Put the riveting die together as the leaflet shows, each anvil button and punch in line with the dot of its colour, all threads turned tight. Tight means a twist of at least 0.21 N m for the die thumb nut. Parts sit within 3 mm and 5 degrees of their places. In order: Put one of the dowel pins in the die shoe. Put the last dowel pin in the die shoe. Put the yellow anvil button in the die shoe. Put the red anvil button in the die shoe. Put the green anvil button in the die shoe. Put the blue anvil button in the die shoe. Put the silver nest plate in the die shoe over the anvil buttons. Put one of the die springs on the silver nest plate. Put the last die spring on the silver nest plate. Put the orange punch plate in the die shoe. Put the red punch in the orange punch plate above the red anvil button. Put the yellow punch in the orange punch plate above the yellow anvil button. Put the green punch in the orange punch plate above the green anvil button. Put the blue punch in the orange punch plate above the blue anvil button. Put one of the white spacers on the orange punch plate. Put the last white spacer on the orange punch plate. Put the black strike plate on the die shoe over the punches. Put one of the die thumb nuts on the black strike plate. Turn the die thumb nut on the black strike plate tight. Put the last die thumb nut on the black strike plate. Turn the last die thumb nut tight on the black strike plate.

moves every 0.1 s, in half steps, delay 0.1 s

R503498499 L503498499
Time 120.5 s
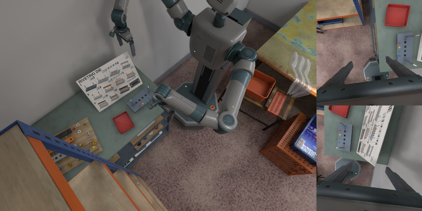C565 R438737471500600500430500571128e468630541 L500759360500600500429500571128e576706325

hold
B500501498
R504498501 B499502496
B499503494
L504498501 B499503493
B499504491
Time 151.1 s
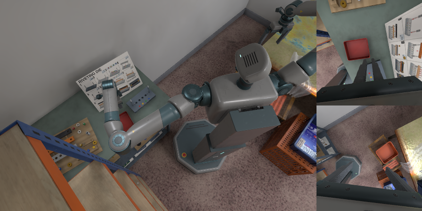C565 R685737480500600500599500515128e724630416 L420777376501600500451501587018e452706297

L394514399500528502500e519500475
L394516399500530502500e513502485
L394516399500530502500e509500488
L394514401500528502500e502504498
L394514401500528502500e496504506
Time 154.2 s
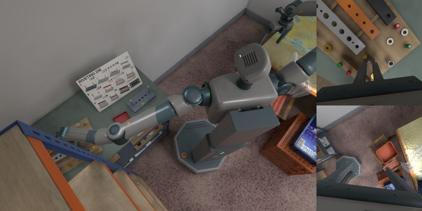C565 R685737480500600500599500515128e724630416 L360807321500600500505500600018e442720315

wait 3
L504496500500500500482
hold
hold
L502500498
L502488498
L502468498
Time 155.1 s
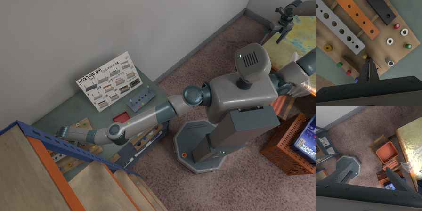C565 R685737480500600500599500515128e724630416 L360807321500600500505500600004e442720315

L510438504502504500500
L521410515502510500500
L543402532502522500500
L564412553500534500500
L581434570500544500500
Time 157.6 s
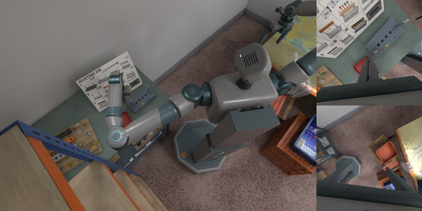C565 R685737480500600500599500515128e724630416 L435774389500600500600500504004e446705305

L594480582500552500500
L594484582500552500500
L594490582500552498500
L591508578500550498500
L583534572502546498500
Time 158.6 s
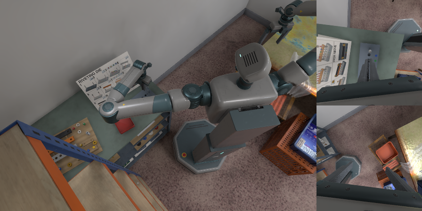C565 R685737480500600500599500515128e724630415 L465786417500600500585500447004e432705341

L517586513
L517554515
L514526509
hold
hold
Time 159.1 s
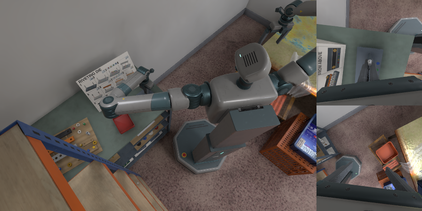C565 R685737480500600500599500515128e724630415 L468801420500600500585500447004e431707347

hold
hold
hold
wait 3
L500508500
L498516500
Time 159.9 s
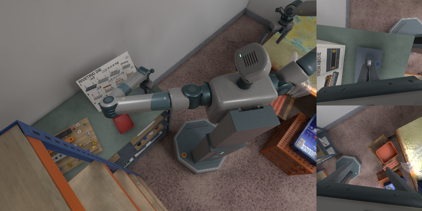C565 R685737480500600500599500515128e724630415 L468801420500600501585500447004e431707347

L498522500
L498520500
L500518498
L500518498
hold
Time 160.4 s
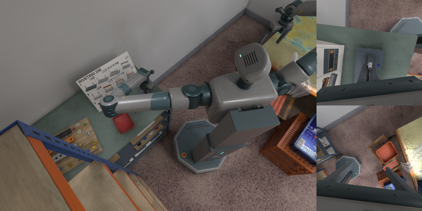C565 R685737480500600500599500515128e724630415 L468805420500600500585500447004e431708349

hold
hold
hold
hold
L500504498498500500524
hold
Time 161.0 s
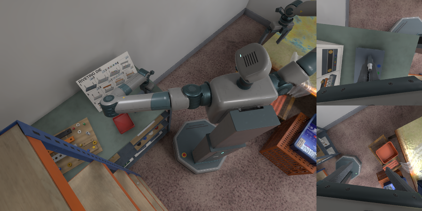C565 R685737480500600500599500515128e724630415 L468806420500600500585500447013e431708349

hold
L502500498
L502488498
L502470498
L500438500
L500404500
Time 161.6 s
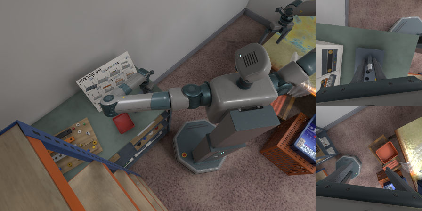C565 R685737480500600500599500515128e724630415 L468804420500600500585500447028e431708349

L500378498
L500362494e503490468
Re498504500 L481372477500502502500e508494452
Re498502500 L450400452498508502500e515498423
L421436426498512502500e523496395
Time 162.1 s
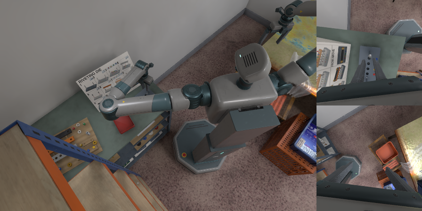C565 R685737480500600500599500515128e724631415 L467783420500600500585500447028e432706343

L402468408496514502500e531498381
L394490399496514502500e539500382
L390502399496514502500e541500390
L390508399496514502500e544498400
L390510401496514504500e542498410
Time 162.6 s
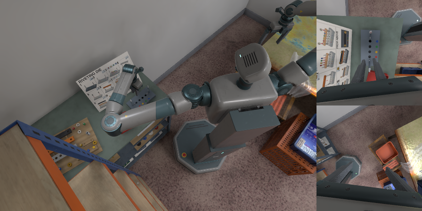C565 R685737480500600500599500515128e724630415 L446775401499600498579500439028e441705316

L392512399496514504500
L392510399496516504500
L390510399496516504500e537494440
L390510399498516506500e537496444
L390510401498514506500e532502451
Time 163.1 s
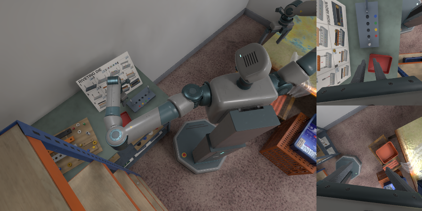C565 R685737480500600500599500515128e724630415 L424778381497600496572499431028e449704301

L392510401498514506500e528498461
L392510401498514504500e521500471
L390512399496516504500e517500477
L390510399496516506500
L390510401496516506500
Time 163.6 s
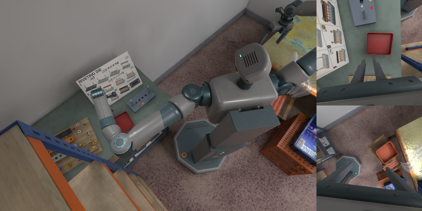C565 R685737480500600500599500515128e724630416 L404780363495600495566500425028e453704295

L390510401498514506500
L392510399498514506500e498506502
L392510399498514506500e494510508
L392510401498514506500e485512517
L390510403498514506500e477514531
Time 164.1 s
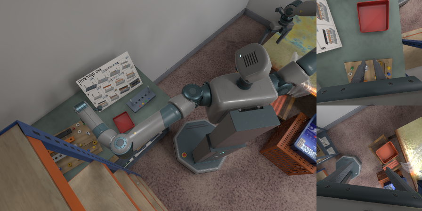C565 R685737480500600500599500515128e724630416 L382783343492600494557500418028e453705295

L390514403498516506500e472518539
L394522407498516506500
L402532412498514506500
L419540426496510506500
L442540449498508506500
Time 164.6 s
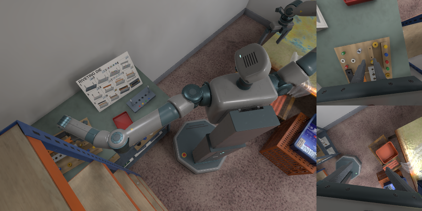C565 R685737480500600500599500515128e724630415 L360787324490599495548500413028e447709303

L465532472
L485518487
hold
hold
hold
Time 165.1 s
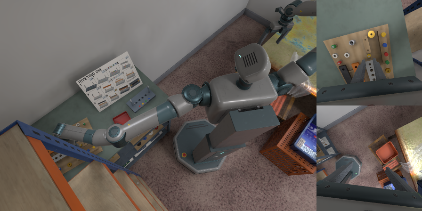C565 R685737480500600500599500515128e724630415 L352794317488599494545500411028e444713310

L500498500
hold
hold
hold
hold
L504514500
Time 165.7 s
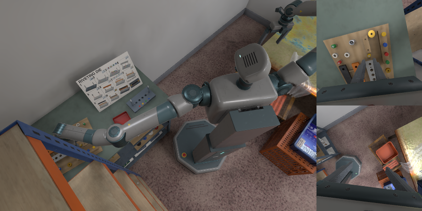C565 R685737480500600500599500515128e724630415 L352794317487599494545500411028e444713310

L504532500
L504552500498500500500
L504560500
L502554500
L504542498
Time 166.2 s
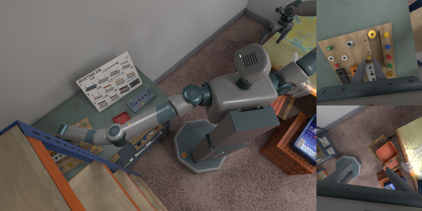C565 R685737480500600500599500515128e724630415 L352802318488599493545500411028e443716312

L502524498
hold
hold
hold
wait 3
L502496498500500500472
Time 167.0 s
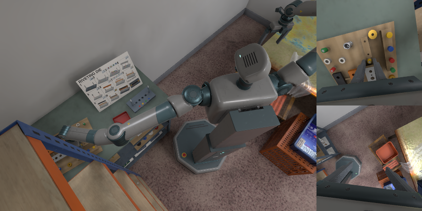C565 R685737480500600500599500515128e724630415 L352807318487599493545499411028e443719313

hold
hold
hold
L502486498
L502466498
L514442507502498500500
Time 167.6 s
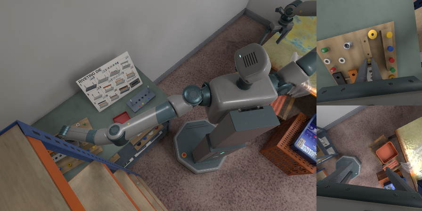C565 R685737480500600500599500515128e724630415 L352806318488599493545499411014e443719313

L535422524
L560416547500496500500
L583422568500494500500
L598436584500492500500
L608452593502490498500
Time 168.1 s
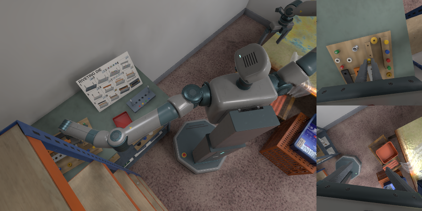C565 R685737480500600500599500515128e724630415 L359793324487599493547500412014e447710303

L612462597502490498500e528478459
L614468597502490496500e523484471
L614470597502492498500e515488481
L616470597500492498500e506488492
L616470597500492498500e502488498
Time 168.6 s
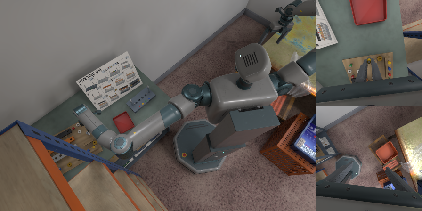C565 R685737480500600500599500515128e724630416 L383784345487599492553500415014e454704294

L616470597500490498500e496490506
L616472597502490498500e489496514
L616472599502490496500e483496523
L614472599502490496500e477498531
L614472597500492496500e470500541
